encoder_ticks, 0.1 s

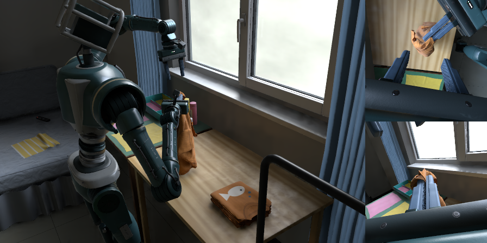R joints 11 31 -41 135 7 -26 -156, 405 5 1150, 67 74 8, 74 -67 0, 3. L joints 129 24 -104 100 125 -80 155, 405 30 1246, 6 -14 -99, -99 10 -7, 56. Torso joints 496. Base. Camera -272 -1196 1674, 45 79 -42, 86 -52 -5
2174,2401,1582,3589,2133,1756,275,3,3516,2321,867,3183,3469,1143,3807,56,496,0,0,2048

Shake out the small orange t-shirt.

2175,2400,1582,3590,2133,1753,275,0,3528,2364,867,3188,3477,1117,3727,56,495,0,0,2048
